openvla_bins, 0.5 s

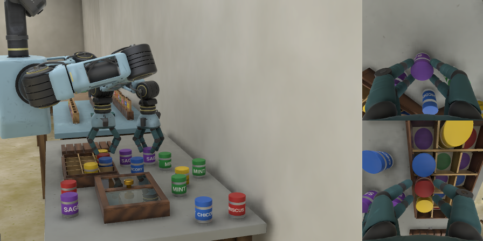R -271 102 1659, 1 98 19, -96 6 -26, 39, tips 19 -27 131, 19 28 131, -19 29 131, -19 -27 131. L -121 104 1770, 1 98 19, 91 7 -40, 30, tips 19 22 131, 19 -24 131, -19 -23 132, -19 22 131. Base. Camera 502, -1 -98 -19

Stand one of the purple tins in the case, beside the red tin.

198 132 66 128 128 128 97 128 128 128 128 127 128 128 127 128 128 128 128 98 76 100 128 89 120 26 128 120 125 128 139 124 128 139 124 128 118 124 128 128 128
